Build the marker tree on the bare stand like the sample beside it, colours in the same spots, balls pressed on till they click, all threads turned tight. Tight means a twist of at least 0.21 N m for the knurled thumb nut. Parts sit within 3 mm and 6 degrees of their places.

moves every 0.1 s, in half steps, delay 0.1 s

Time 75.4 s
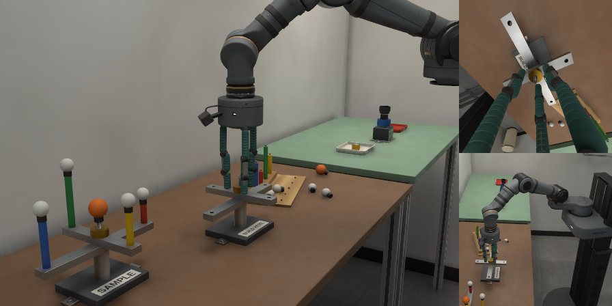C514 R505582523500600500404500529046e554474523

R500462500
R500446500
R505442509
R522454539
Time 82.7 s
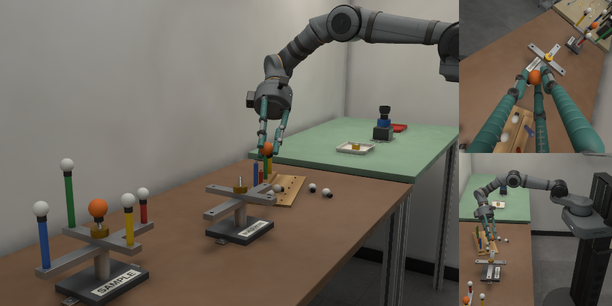C514 R521568550483560422451426454031e576493578

R447478413481482536500
R450482416481484536500e472540469
R454490426484486533500e477544469
R463500439487490528500
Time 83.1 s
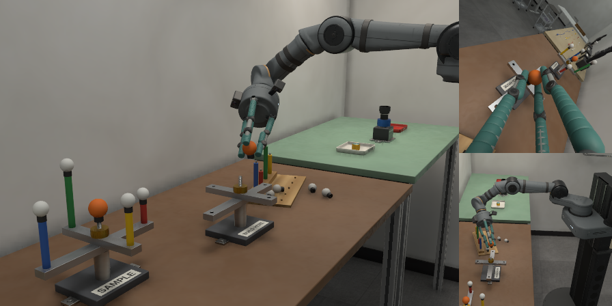C514 R509563531481544413479411459031e569500571

R475510458491494519500
R484518477492498512500
R493518493497500506500
R497516500
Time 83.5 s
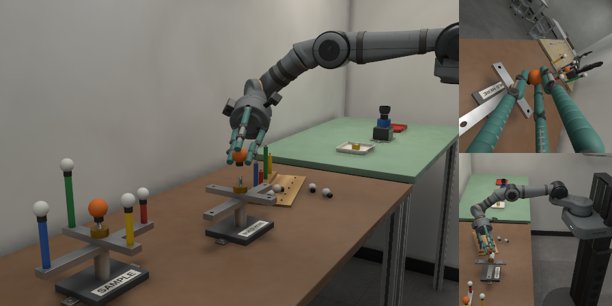C514 R504566523480536409493407465031e565509566

hold
hold
hold
hold
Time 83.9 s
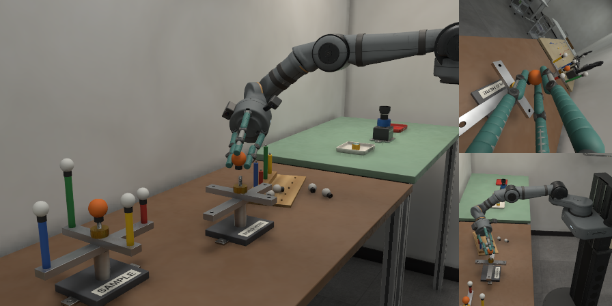C514 R504567523479536409493407464031e565510566

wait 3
R501502501
R501506501
R501508501
R503508500
R503508503499500501500
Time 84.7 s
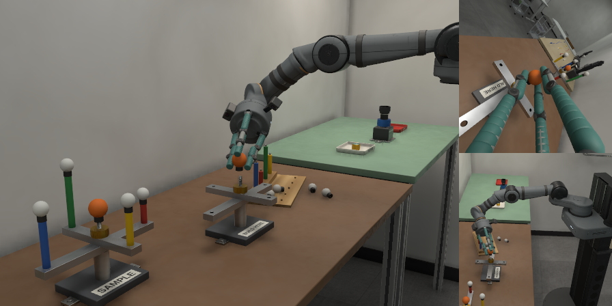C514 R504568523479536409493407464031e565511566

R503508503
R501508501499500499500
R501508501
R501510501
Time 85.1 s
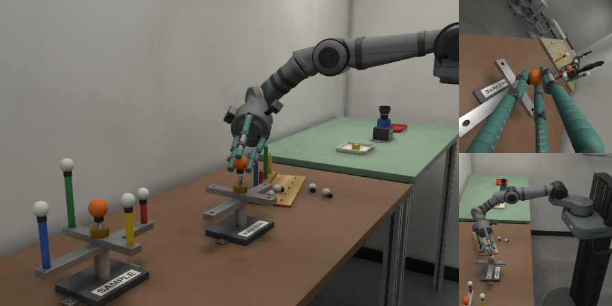C514 R505570523479535409493407465031e565513567

R501510501
R500508500
R500510500
R500514500
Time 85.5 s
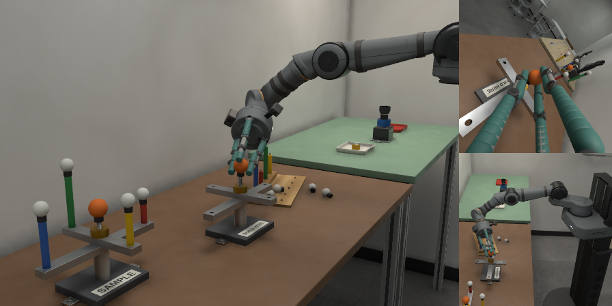C514 R505572524479535409493406466031e565515567

R499518499
R499522499
R499526499
R499530499
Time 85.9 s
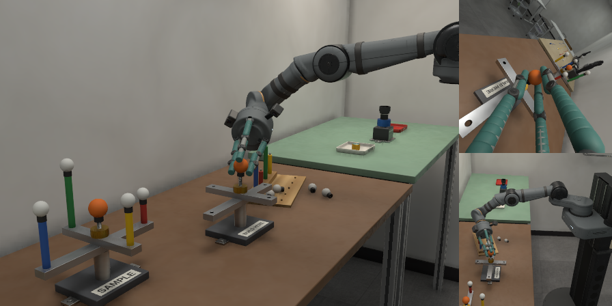C514 R505572524479533408493406467031e565517567

R499534499
R494504500501500499500
R497504500504500499500
hold
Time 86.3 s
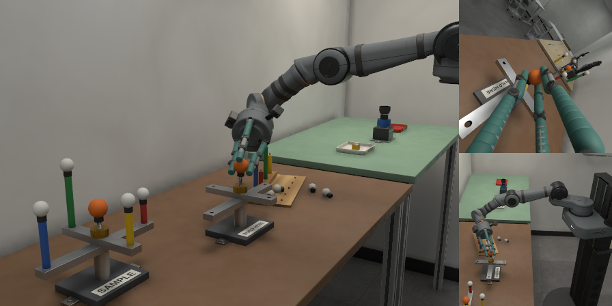C514 R505572524479532408493405469031e565519567

hold
hold
hold
R501490499504498499500
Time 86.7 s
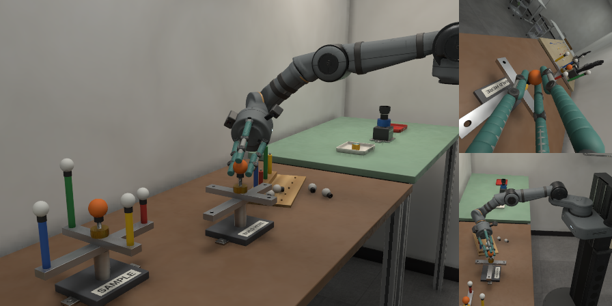C514 R505572523479534408493406467031e565517567

R501480499
R503482500
R500492500
hold
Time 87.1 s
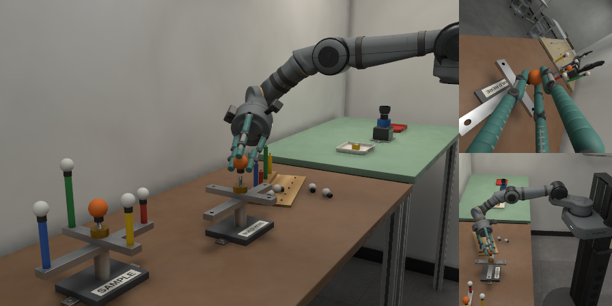C514 R505569524480536409493407465031e565512567

hold
hold
hold
hold
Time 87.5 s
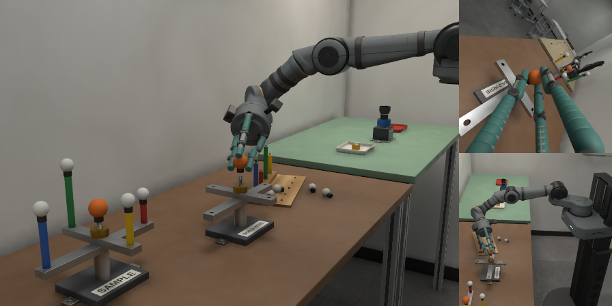C514 R505569524480536409493407465031e565513567

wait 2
R500502500
R500504500
R501506499
R501508499501500501500
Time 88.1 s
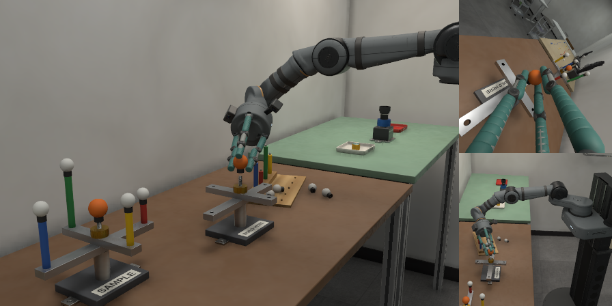C514 R505570523480536409493407465031e565513567

R500510500
R500510500
R500510500
R499510501
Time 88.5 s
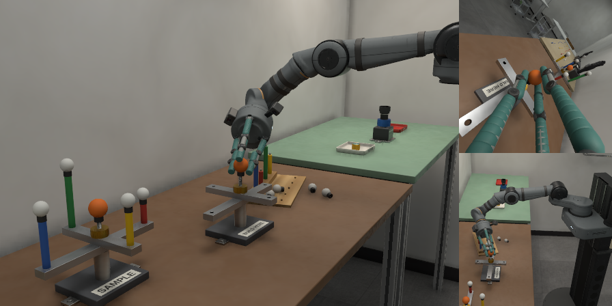C514 R505571523480536409493407465031e565514567

R500510500
R500510500
R500510500
R500510500
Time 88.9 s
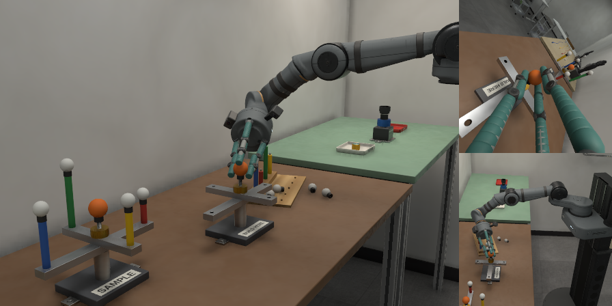C514 R505573523480536409493407465031e564516566

R500514500
R500518500
R500522500
R500526500
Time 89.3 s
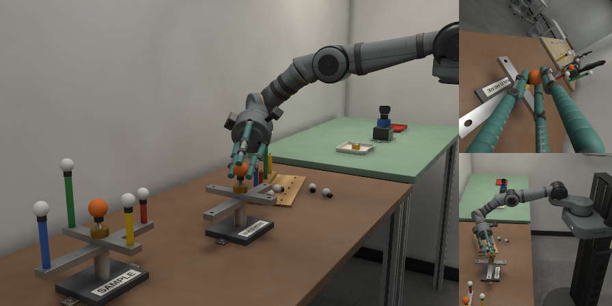C514 R505574523479535409493406466031e564518566

R500526500
hold
hold
R500514500
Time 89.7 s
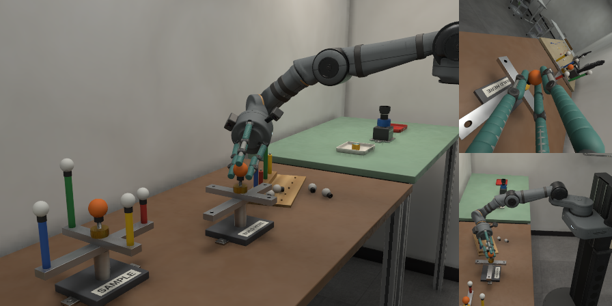C514 R505574523479534408493406467031e564519566

R500504500506500500523
R501500501
hold
R500496500
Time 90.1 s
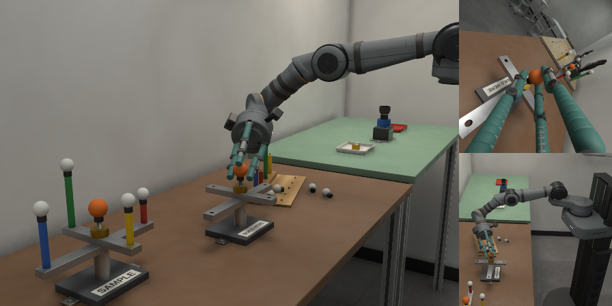C514 R505574523479536409493407465039e565516566

R500498500
hold
hold
R502484509
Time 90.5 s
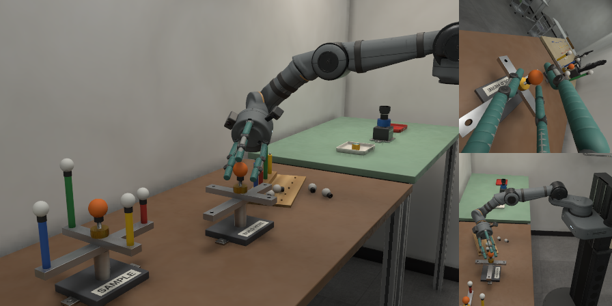C514 R505574523479536409493407464054e565516567

R505468520501500499500
R508464536509500498500
R512468549517498495500
R517476572529498493500
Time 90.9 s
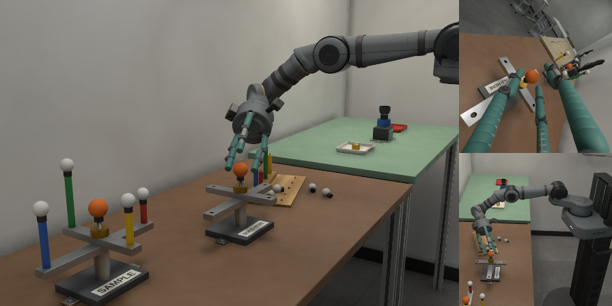C514 R506568528479539410493408462054e566510569

R521484592537500493478
R527490603541500492500
R526494606542498489500
R524496609542498489500
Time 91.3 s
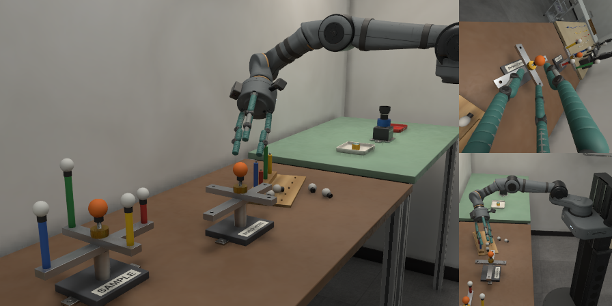C514 R511564546482561423488421440049e570497573

R522500607543500491500
R525502607543500491500
R528502610544500489500
R525504610544498489500e501496501
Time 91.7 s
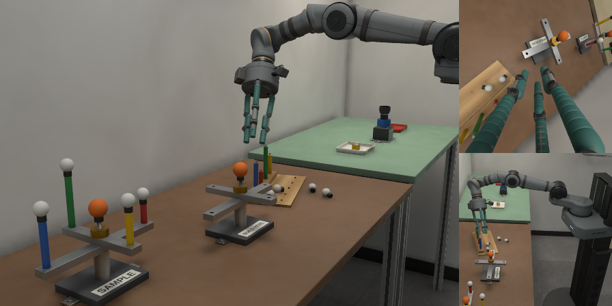C514 R516564570487583446483445419032e572491576

R524506609543498491500
R525508607542500489500
R524512603540500490500
R519516589536500492500
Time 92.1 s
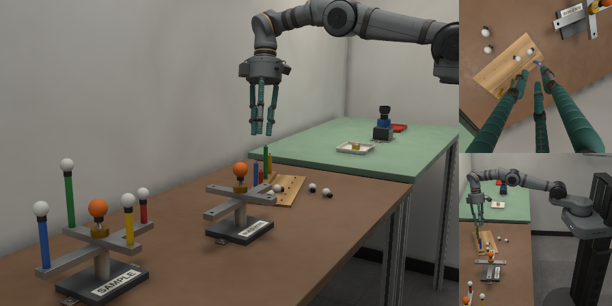C514 R522564594494597475480474406032e573490576

R514520571531498493500
R508526544523498495500
R503528521514500498500
R501522510
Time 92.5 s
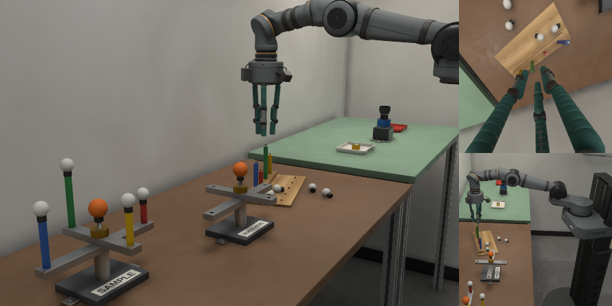C514 R526568610499600497479497402032e573490576

R500512503
R500506500
hold
hold
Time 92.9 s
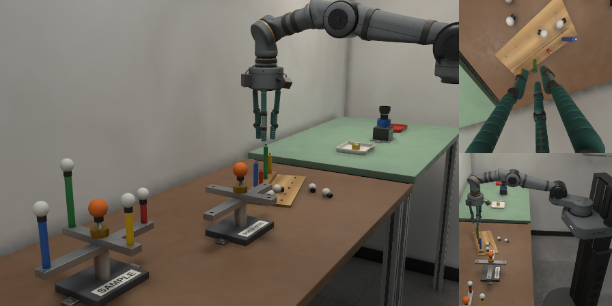C514 R526572611500600499479499402032e573490576

hold
R501524499501500499500e500520503
R503550500e501532504
R503564500
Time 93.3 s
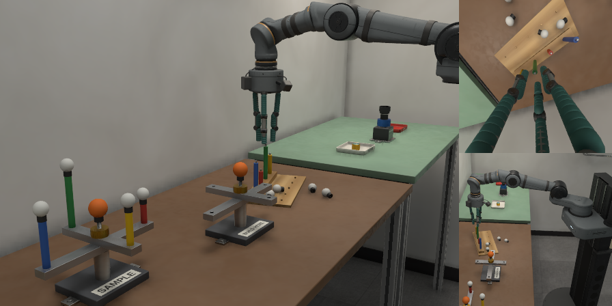C514 R526575611500600500479500402032e573492576

R500562500
R499550499
R499534501500500500467
R500518500
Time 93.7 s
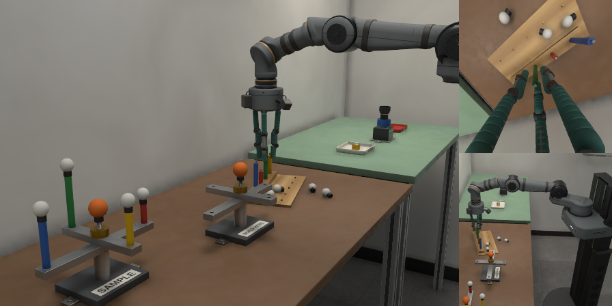C514 R526587611500600500479500402032e573499577

hold
hold
hold
R499500501
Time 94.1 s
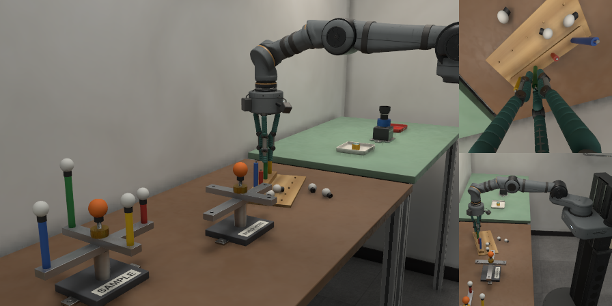C514 R527589611501600500479500402012e572501577

hold
R500500500
hold
hold
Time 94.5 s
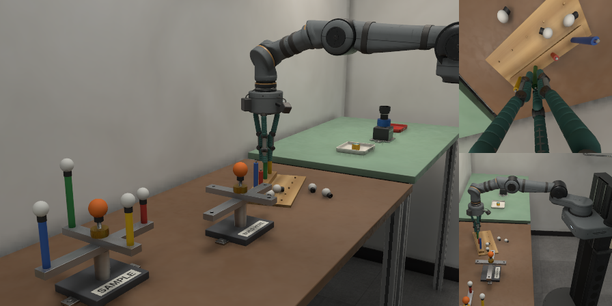C514 R526589611501600500479500402011e572501577

R500482500
R500464500
R500450497
R498442491
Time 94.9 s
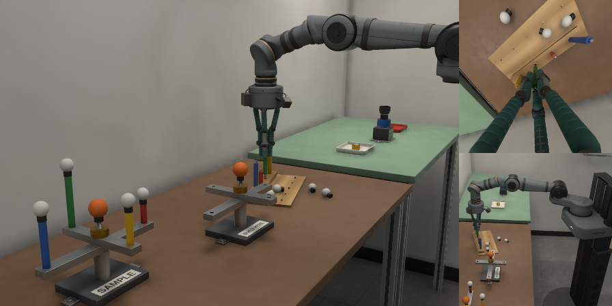C514 R526584611500600500479500402011e573498577

R490430477
R481422458
R473428438e490456463
R466440425
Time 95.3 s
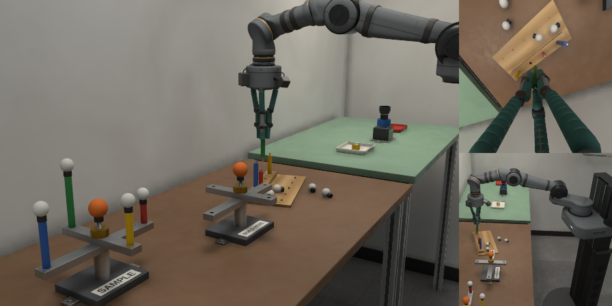C514 R523568605500600500479500402011e573488574

R462452420
R460460415
R457468412
R457474409
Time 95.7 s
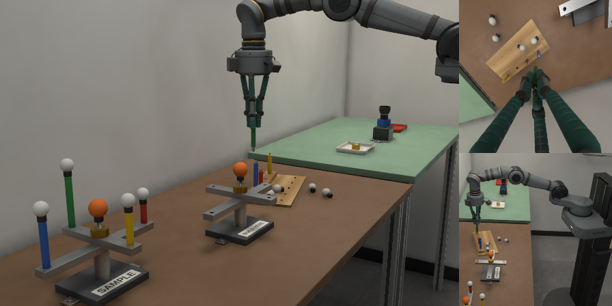C514 R515558587500600500479500402011e569481563

R457478409
R456482410
R456486410e467508446
R454490409
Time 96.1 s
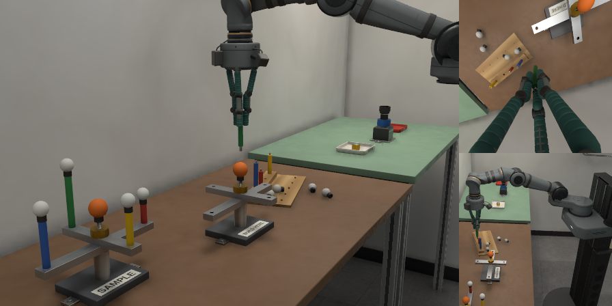C514 R505553567500600500479500402011e562478551

R456496407
R456500407
R457510412
R460518420
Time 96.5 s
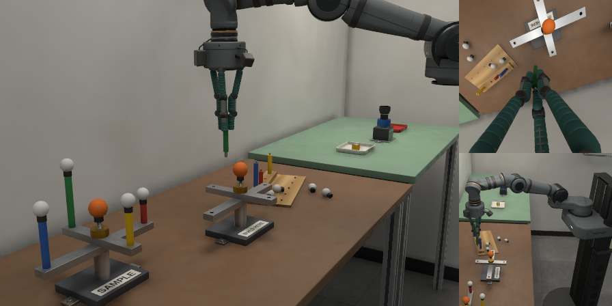C514 R495553547500600500479500402011e554481538

R467530438
R477536454
R487536477
R493530490
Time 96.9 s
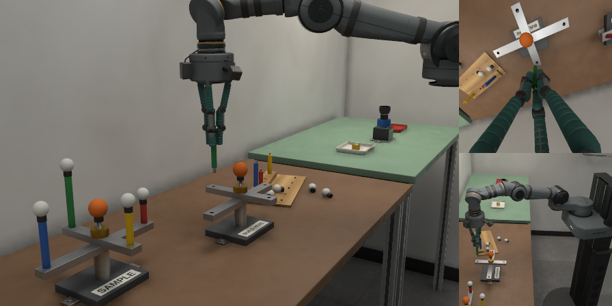C514 R489560534501600500479500402011e548487528

R499522499e503520506
R500514500e503514506
R500508500
R500504500
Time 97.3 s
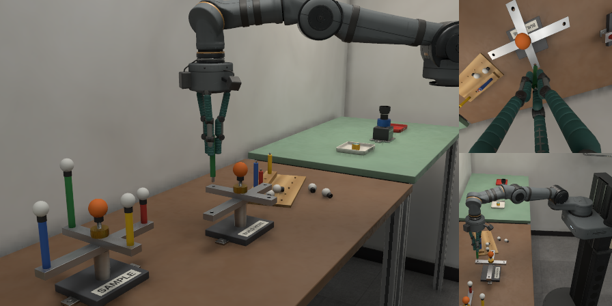C514 R489564533500600500479500402011e548491528

hold
hold
R500500500
R501504501
R503508500
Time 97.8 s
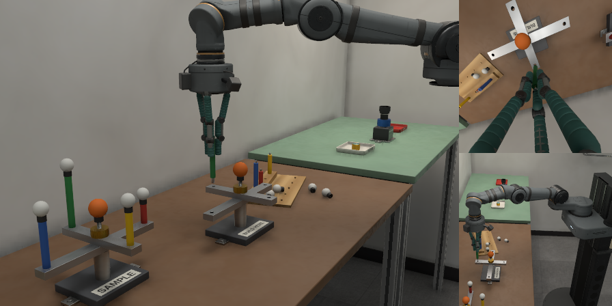C514 R489565534500600500479500402011e548491528

R503510500
R501510501
R500510500
R500510500
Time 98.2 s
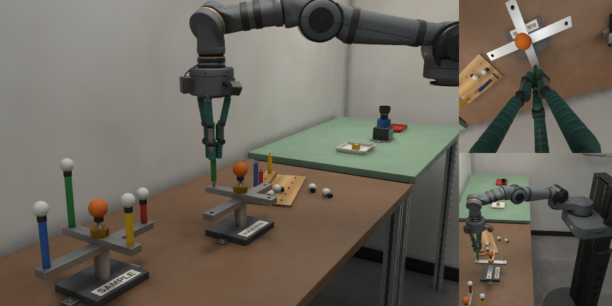C514 R489567534500600500479500402011e548492528

R500510500
R500510500
R500510500
R501512499
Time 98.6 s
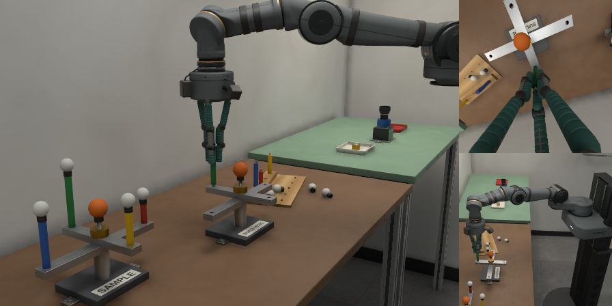C514 R489569534500600500479500402011e548493529

R500512500
R500510500
R500510500500500500500
R497502500
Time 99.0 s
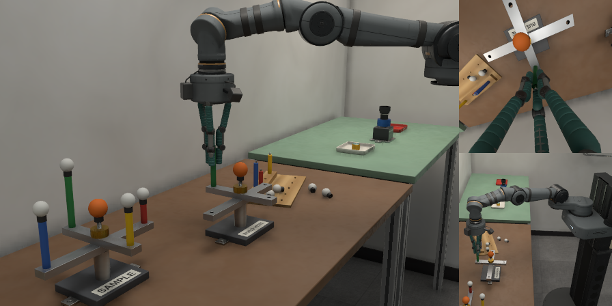C514 R489570534499600500479500402011e548494529

R500502500
hold
hold
hold
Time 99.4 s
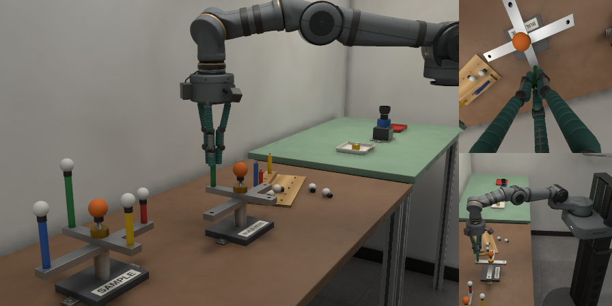C514 R489570534499600500479500402011e548493529

hold
R500500500500500500529
hold
hold
